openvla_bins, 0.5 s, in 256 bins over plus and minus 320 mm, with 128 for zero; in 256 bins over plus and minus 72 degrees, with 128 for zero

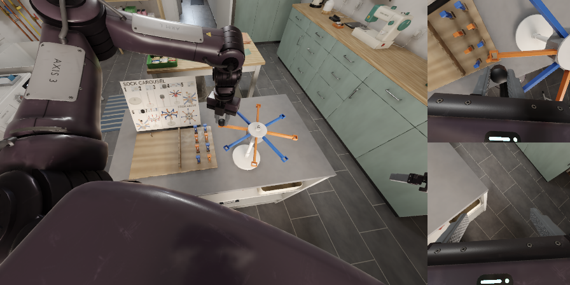R 571 117 382, 40 12 91, 86 29 -42, 110. L 34 -88 588, -1 54 84, 93 32 -20, 28. Base. Head 22 57. Camera 1610, 0 -54 -84

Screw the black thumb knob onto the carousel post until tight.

128 128 128 128 128 128 255 178 129 121 128 123 120 43 128 128 128 128 128
